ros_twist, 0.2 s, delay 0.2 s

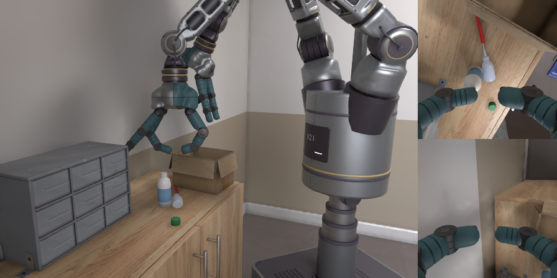R 659 -261 313, 30 -35 -89, -60 65 -46, 23, tips 0 -27 208, 37 161 210, 0 24 211, -37 164 207. L 764 44 171, 1 3 -100, -92 40 0, 30, tips 0 31 208, 37 -164 206, 0 -27 210, -37 -163 208. Camera 1031 1057 442, -35 -91 -21, -94 35 0

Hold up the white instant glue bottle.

right_twist: {linear: {x: 0.000, y: 0.000, z: 0.000}, angular: {x: 0.00, y: 0.00, z: 0.00}}
right_gripper: {position: 0.023}
right_thumb: {thumb_x: 0.000, thumb_y: 0.000, thumb_z: 0.000}
right_index: {index_x: 0.000, index_y: 0.000, index_z: 0.000}
right_middle: {middle_x: 0.000, middle_y: 0.000, middle_z: 0.000}
right_ring: {ring_x: 0.000, ring_y: 0.000, ring_z: 0.000}
left_twist: {linear: {x: 0.002, y: -0.017, z: -0.058}, angular: {x: 0.02, y: -0.01, z: 0.02}}
left_gripper: {position: 0.030}
left_thumb: {thumb_x: 0.000, thumb_y: 0.000, thumb_z: 0.000}
left_index: {index_x: 0.000, index_y: 0.000, index_z: 0.000}
left_middle: {middle_x: 0.000, middle_y: 0.000, middle_z: 0.000}
left_ring: {ring_x: 0.000, ring_y: 0.000, ring_z: 0.000}
